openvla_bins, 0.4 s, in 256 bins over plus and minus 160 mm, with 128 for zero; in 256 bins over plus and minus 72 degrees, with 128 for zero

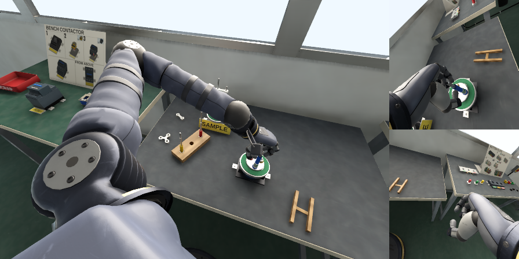R 495 385 143, -17 52 84, 76 -47 45, 11, tips 17 28 106, 18 66 108, 6 43 74, -10 40 66, -21 39 59. L 222 95 567, 5 71 70, -99 15 -8, 12, tips 17 -28 106, 17 -66 108, 6 -43 74, -10 -40 66, -22 -39 60. Base. Head 50 47. Camera 609, 0 -68 -73

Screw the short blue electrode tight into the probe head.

128 128 128 128 128 128 29 128 128 128 128 128 128 128 128 128 128 128 128 128 128 128 128 118 119 131 119 126 32 128 128 128 128 128 128 128 128 128 128 128 128 128 128 128 128 128 128 128 128
